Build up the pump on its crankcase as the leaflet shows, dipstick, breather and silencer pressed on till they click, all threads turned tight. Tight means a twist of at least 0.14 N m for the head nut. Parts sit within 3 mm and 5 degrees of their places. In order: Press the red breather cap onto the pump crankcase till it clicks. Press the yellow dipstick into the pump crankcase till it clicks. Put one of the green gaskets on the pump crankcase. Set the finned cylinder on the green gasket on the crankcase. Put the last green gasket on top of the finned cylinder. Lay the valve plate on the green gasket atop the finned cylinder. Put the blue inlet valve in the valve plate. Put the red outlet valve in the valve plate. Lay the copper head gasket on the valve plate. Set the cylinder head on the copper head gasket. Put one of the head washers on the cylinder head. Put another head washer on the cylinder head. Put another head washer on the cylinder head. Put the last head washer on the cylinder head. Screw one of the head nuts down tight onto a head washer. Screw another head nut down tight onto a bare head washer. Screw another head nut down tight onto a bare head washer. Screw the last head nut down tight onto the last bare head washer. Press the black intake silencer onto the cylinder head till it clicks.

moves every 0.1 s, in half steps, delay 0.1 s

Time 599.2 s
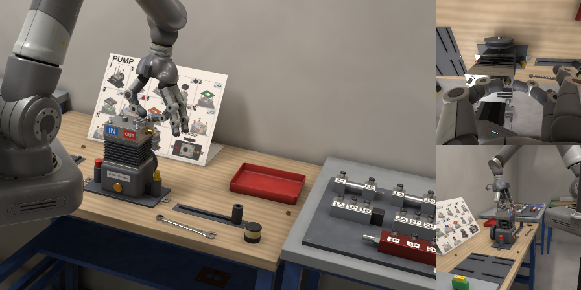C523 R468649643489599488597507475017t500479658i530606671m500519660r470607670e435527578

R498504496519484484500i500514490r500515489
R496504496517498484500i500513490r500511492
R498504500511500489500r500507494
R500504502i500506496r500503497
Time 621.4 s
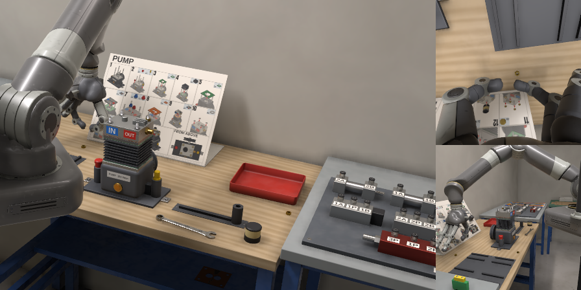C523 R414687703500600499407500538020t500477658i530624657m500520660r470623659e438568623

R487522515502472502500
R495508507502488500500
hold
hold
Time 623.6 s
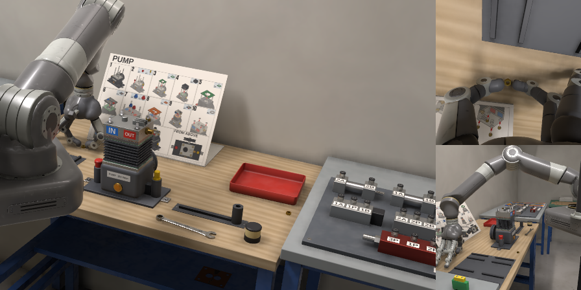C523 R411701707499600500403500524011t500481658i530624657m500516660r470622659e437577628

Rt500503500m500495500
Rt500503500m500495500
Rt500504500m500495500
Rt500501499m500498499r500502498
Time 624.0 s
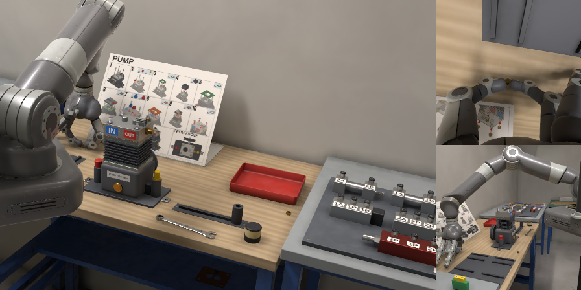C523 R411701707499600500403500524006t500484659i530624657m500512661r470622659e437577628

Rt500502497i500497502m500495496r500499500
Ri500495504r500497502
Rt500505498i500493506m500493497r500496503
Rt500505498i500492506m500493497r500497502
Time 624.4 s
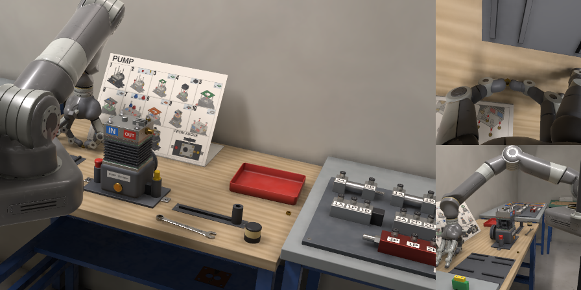C523 R411701707499600500403499524006t500483658i530620661m500512660r470615665e437577628

Rt500506497i500492506m500492496r500497502
Ri500492506m500491496r500497502
R502502500500500498500i500492505r500497502
R502502500i500492505r500497502
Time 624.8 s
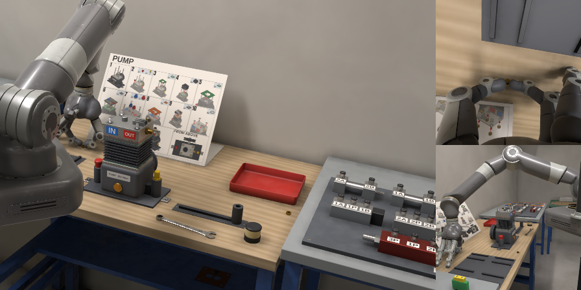C523 R411701707499600501403499524005t500483658i530611668m500512661r470611668e437577628

R502500498
R504494498i500492505m500491495
R505476493500498496500i500492505r500499501
R507456485500494498500
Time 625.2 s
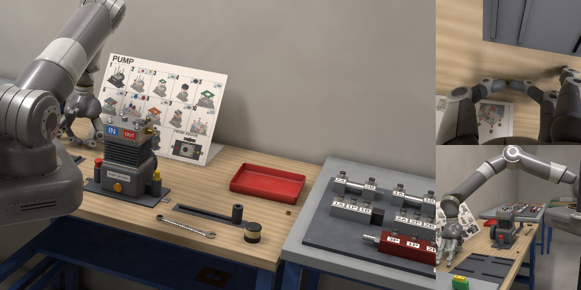C523 R412699706499600500403499523005t500483658i530604672m500512661r470606672e437575627

R513434469500486498500
R521422448500478498500
R530418429498470500500
R535420418498464500500
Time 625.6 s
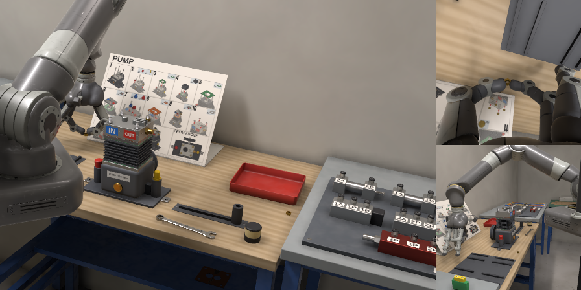C523 R416683696500600501400500508005t500483658i530601674m500512661r470608671e442559616

R538422414498460500500
R536422410498460500500
R536422410498460500500
R536422412498460500500
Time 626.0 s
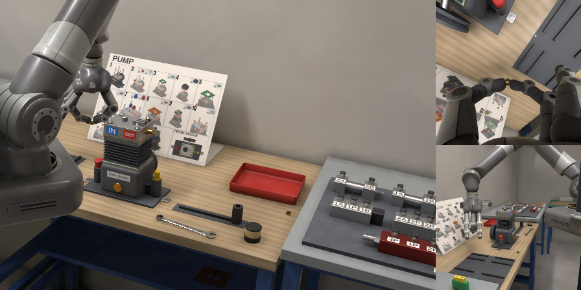C523 R424666677500600502403500477005t500483658i530601674m500512661r470608671e448542597

R536422412496462500500
R536424412496462500500
R536428416498462500500
R535434418498464500500
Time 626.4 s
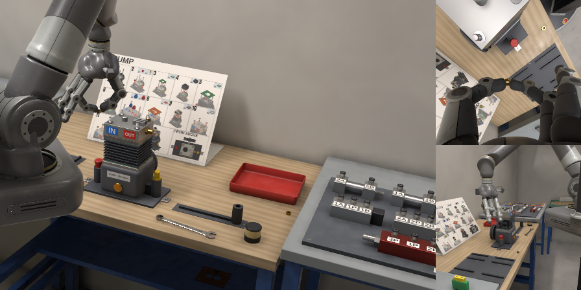C523 R433649658500600501413501450005t500483658i530601674m500512661r470608671e446529574

R533446421496466500500e448456414
R533456421496464500500e427460424
R531470423498466500500
R528490431498470500500
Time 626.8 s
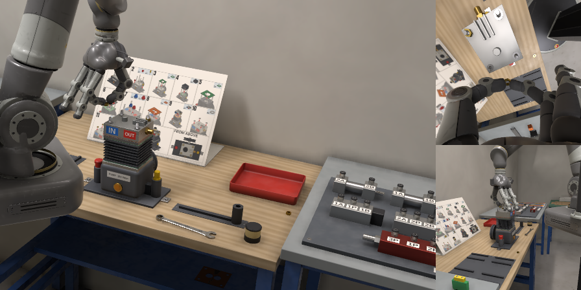C523 R440640641500600501429501429005t500483658i530601674m500512661r470608671e431520556

R523506448498476500500
R514514473498486500500
R505514487
R502508496
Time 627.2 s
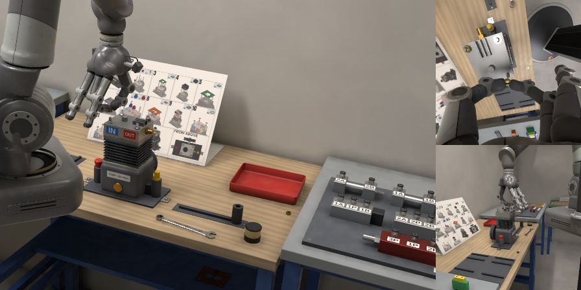C523 R443642634500600500438500421005t500483658i530601674m500512661r470608671e425519553

R500502500500500500500
hold
hold
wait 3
R502506498
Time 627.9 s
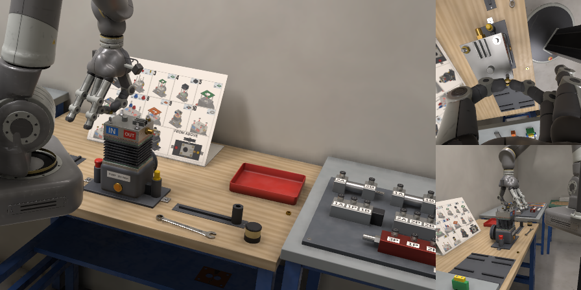C523 R443642634500600500438500421005t500483658i530601674m500512661r470608671e425519553

R502512498
R500516500
R500518500
R500516500
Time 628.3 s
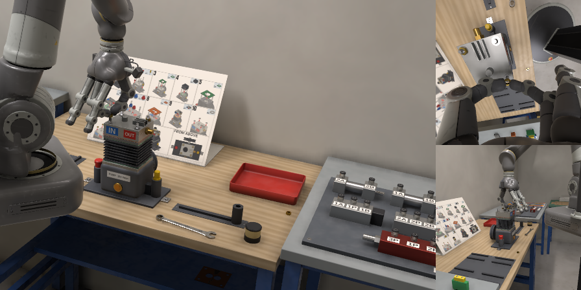C523 R443645633500600500438500421005t500483658i530601674m500512661r470608671e429519554

R500512500
hold
hold
R500502500500542498500
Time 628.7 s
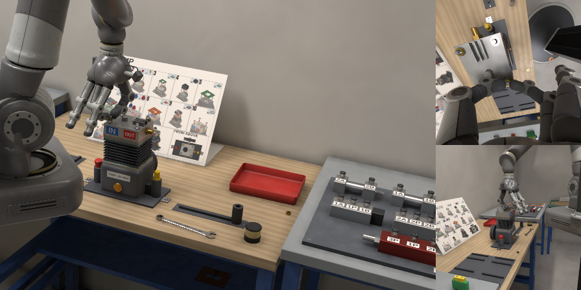C523 R443647633500600500438500421005t500483658i530601674m500512661r470608671e430520554

R500502500500582498500
R500502500502596498500
R500502502504596498500
R500502502504596498500
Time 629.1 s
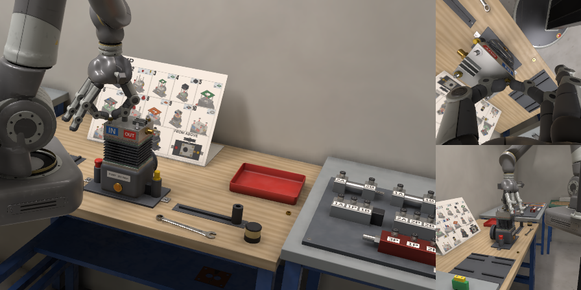C523 R443647634502600501403502476005t500483658i530601674m500512660r470608671e427519555

R500500502504596498500
R502500502504596498500
R502500502504594500500
R502500502506594499500
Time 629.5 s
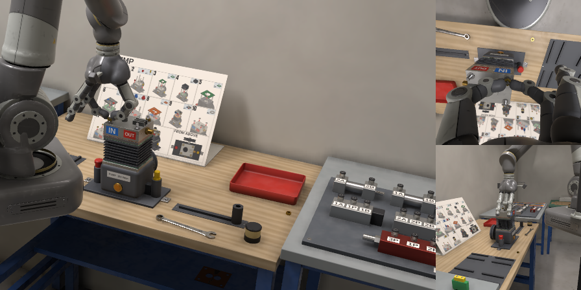C523 R443647634504600501412503546005t500483658i530601674m500512660r470608671e425519555

R502500502506594499500
R502500500506594499500
R504500500506594499500
R504500500508594499500
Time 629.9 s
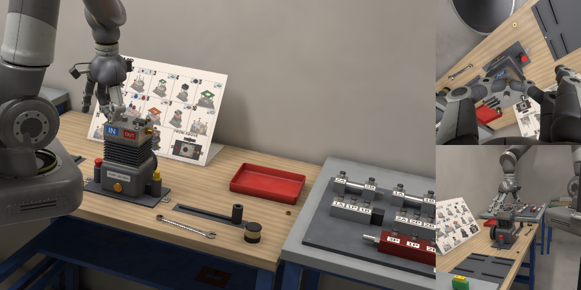C523 R443647634506600502464500593005t500484658i530601674m500512661r470608671e423519555

R504500500508594499500
R504500500508592499500
R504500500508592499500
R502500498510592499500
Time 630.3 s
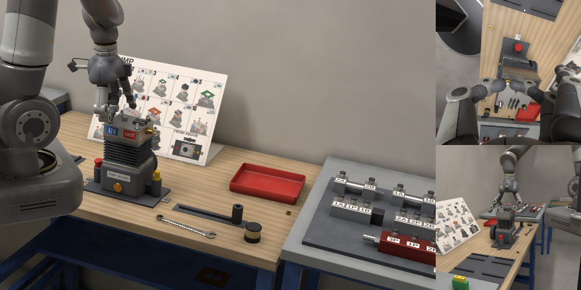C523 R443647634508600503534494594005t500484658i530601674m500512661r470608671e422518555

R502500498508568499500
R502500498502532500500
hold
hold
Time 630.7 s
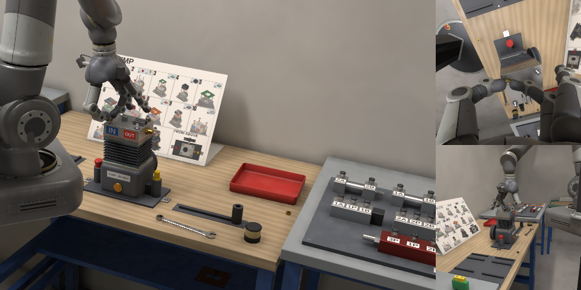C523 R443647634510599503562492578005t500484658i530601674m500512661r470608671e421518555

Rt500505498i500499500
R502500498500496500500t500502499m500495497
R502500498500488500500t500499500i500501500m500501500
R502500498496452498500t500498500m500502500
R500500500491416495500t500497500m500503500
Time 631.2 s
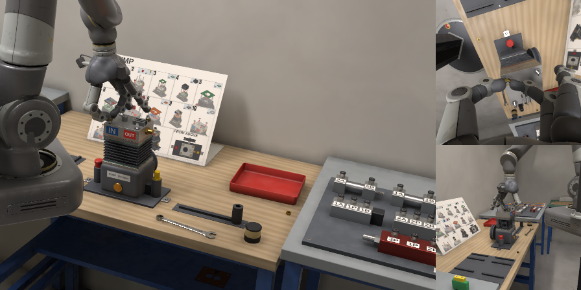C523 R443647634510599504555492583006t500483658i530602674m500513661r470608671e421518554

R498500500491400495500t500497500i500499500m500504500
R498500500489400495500t500499500i500509494r500508494
R498498500489400493500i500512492r500512491
R498500500489402493500i500514490m500501499r500512491
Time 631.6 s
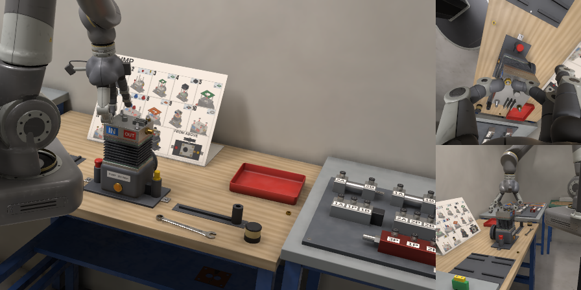C523 R443647634511599504484498599012t500481658i530606671m500516661r470611668e421518554

R498500498489404495500i500513490r500509493
R500500498489404495500i500511491r500506495
R500500498489404493500i500508494
R498500498487404493500
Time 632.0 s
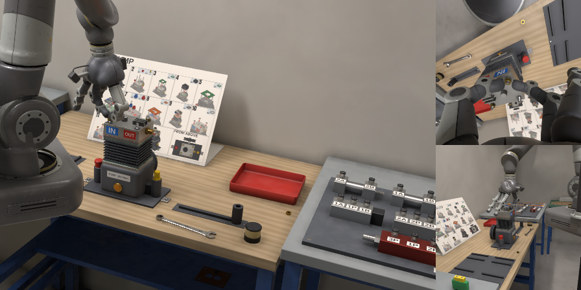C523 R443647634512599505421507562013t500481658i530621660m500517660r470623659e420518553

R498500498487404493500i500502498
R502500498487406493500r500501498
R502500498487406493500i500501499
R500500498485404493500i500503498r500503497
